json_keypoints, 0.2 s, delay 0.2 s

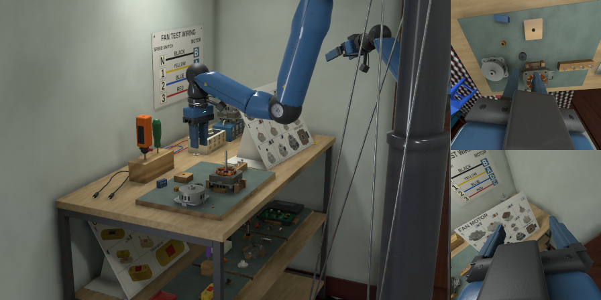R 497 -214 403, 91 0 -42, 0 -100 0, 94. L 435 398 169, 0 -1 -100, 33 -94 0, 30. Base. Camera -1265 1230 713, 84 -46 -29, -48 -88 0
{"right": {"points": [387.9, -213.8, 453.1, 497.1, -157.3, 402.8, 496.5, -271.3, 402.6]}, "left": {"points": [435.0, 399.2, 289.3, 442.8, 375.1, 169.4, 426.5, 421.9, 169.2]}, "base": [0.0, 0.0, 0.000]}

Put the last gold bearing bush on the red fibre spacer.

{"right": {"points": [386.5, -213.9, 453.5, 495.8, -157.4, 403.4, 495.2, -271.4, 403.2]}, "left": {"points": [432.6, 473.5, 248.0, 440.8, 449.9, 128.1, 424.4, 496.7, 128.0]}, "base": [-0.1, 0.1, 0.000]}
